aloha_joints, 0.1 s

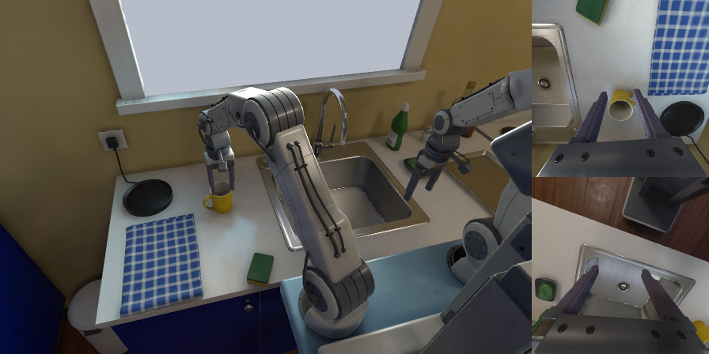R joints 6 2 137 0 41 -20, 546 -215 1125, 0 0 -100, -23 97 0, 80. L joints 20 36 90 0 55 -15, 728 349 1097, -1 0 -100, -9 100 0, 48. Torso joints 837. Camera 17 396 1783, 72 -19 -67, -25 -97 1
[0.350, 0.628, 1.568, -0.001, 0.952, -0.255, 0.61, 0.111, 0.041, 2.383, -0.001, 0.715, -0.344, 1.00, 0.837]

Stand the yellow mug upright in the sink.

[0.277, 0.783, 1.321, 0.000, 1.035, -0.166, 0.61, 0.110, 0.041, 2.383, -0.001, 0.716, -0.343, 1.00, 0.837]
